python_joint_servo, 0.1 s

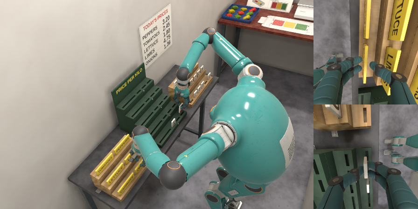R joints 131 52 -96 121 103 -71 -87, 393 -50 110, 6 -1 -100, -100 1 -6, 3, tips 0 -10 144, 12 10 146, -12 10 146. L joints 64 114 -48 128 -81 67 38, 390 391 96, 15 0 -99, 99 -1 15, 17, tips 0 18 145, 12 -16 147, -12 -16 147. Torso joints 417. Base. Camera -150 945 1191, 43 -59 -68, -85 -53 -7
right.servo_j([2.280, 0.909, -1.668, 2.112, 1.790, -1.245, -1.520])
right.gripper.move(0.003)
right.move_thumb(0.000, -0.010, 0.144)
right.move_index(0.012, 0.010, 0.146)
right.move_middle(-0.012, 0.010, 0.146)
left.servo_j([1.123, 1.996, -0.830, 2.235, -1.417, 1.162, 0.666])
left.gripper.move(0.017)
left.move_thumb(0.000, 0.018, 0.145)
left.move_index(0.012, -0.016, 0.147)
left.move_middle(-0.012, -0.016, 0.147)
torso.move(0.417)
base.move(0.000, 0.000, 0.000)

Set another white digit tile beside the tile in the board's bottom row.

right.servo_j([2.293, 0.806, -1.677, 2.034, 1.816, -1.226, -1.503])
right.gripper.move(0.000)
right.move_thumb(0.000, 0.000, 0.139)
right.move_index(0.012, 0.001, 0.143)
right.move_middle(-0.012, 0.001, 0.143)
left.servo_j([1.129, 2.005, -0.825, 2.238, -1.408, 1.162, 0.663])
left.move_index(0.012, -0.017, 0.147)
left.move_middle(-0.012, -0.017, 0.147)
torso.move(0.415)
